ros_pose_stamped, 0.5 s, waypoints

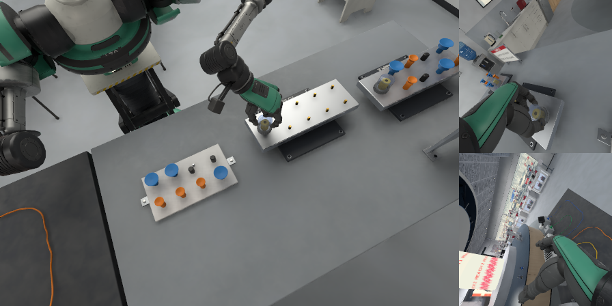R 425 -485 493, 95 -30 10, -26 -91 -32, 96, tips 15 -12 123, 21 106 124, 4 106 125, -13 107 122, -28 104 102. L 571 256 104, 2 2 -100, -72 -69 -3, 18, tips 16 -24 124, 16 -70 125, 7 -44 71, -10 -40 64, -21 -39 57. Base. Camera 850 22 665, -41 17 -90, 53 85 -8
right_pose: {position: {x: 0.4249, y: -0.4852, z: 0.4926}, orientation: {x: -0.639, y: 0.209, z: -0.740, w: 0.006}}
right_gripper: {position: 0.0960}
right_thumb: {thumb_x: 0.0149, thumb_y: -0.0120, thumb_z: 0.1231}
right_index: {index_x: 0.0211, index_y: 0.1056, index_z: 0.1242}
right_middle: {middle_x: 0.0039, middle_y: 0.1063, middle_z: 0.1253}
right_ring: {ring_x: -0.0126, ring_y: 0.1067, ring_z: 0.1216}
right_little: {little_x: -0.0281, little_y: 0.1044, little_z: 0.1022}
left_pose: {position: {x: 0.5709, y: 0.2557, z: 0.1041}, orientation: {x: -0.920, y: 0.391, z: -0.003, w: 0.015}}
left_gripper: {position: 0.0176}
left_thumb: {thumb_x: 0.0161, thumb_y: -0.0243, thumb_z: 0.1241}
left_index: {index_x: 0.0155, index_y: -0.0701, index_z: 0.1252}
left_middle: {middle_x: 0.0065, middle_y: -0.0438, middle_z: 0.0714}
left_ring: {ring_x: -0.0097, ring_y: -0.0398, ring_z: 0.0635}
left_little: {little_x: -0.0210, little_y: -0.0392, little_z: 0.0572}
base: {forward: 0.0000, left: 0.0000, turn_left: 0.000}

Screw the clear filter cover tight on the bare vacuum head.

right_pose: {position: {x: 0.4239, y: -0.4846, z: 0.4930}, orientation: {x: -0.639, y: 0.209, z: -0.740, w: 0.006}}
left_pose: {position: {x: 0.5693, y: 0.2567, z: 0.1042}, orientation: {x: -0.599, y: 0.801, z: 0.007, w: 0.015}}
left_gripper: {position: 0.0032}
left_thumb: {thumb_x: 0.0166, thumb_y: -0.0451, thumb_z: 0.1183}
left_index: {index_x: 0.0180, index_y: -0.0479, index_z: 0.1187}
left_middle: {middle_x: 0.0066, middle_y: -0.0439, middle_z: 0.0664}
left_ring: {ring_x: -0.0096, ring_y: -0.0397, ring_z: 0.0596}
left_little: {little_x: -0.0206, little_y: -0.0392, little_z: 0.0543}
base: {forward: 0.0000, left: 0.0004, turn_left: 0.000}
